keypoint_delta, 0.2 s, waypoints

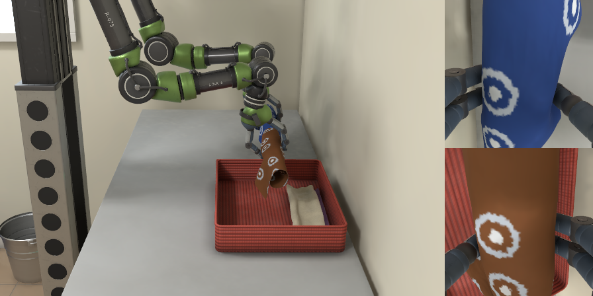R 148 605 1508, 44 90 0, 90 -44 0, 51, tips 0 -34 145, 12 35 147, -12 34 146. L 158 621 1808, 39 92 0, -92 39 0, 53, tips 0 34 145, 12 -36 147, -12 -36 147. Base. Camera 1587, 0 37 93, 100 0 0

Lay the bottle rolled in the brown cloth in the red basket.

R500499500514494500487507500t500521494i500482496m500483496 L500499500514495500487506500t500479494i500519497m500519497 B500495500
